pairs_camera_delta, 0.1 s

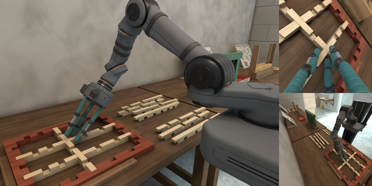R -242 150 688, -51 84 -21, -55 -50 -67, 31. Base. Camera 397, 1 -95 -31

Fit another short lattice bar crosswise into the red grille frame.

position x=+2 y=-21 z=-7 rotation rx=-0.1 ry=-0.1 rz=-0.1
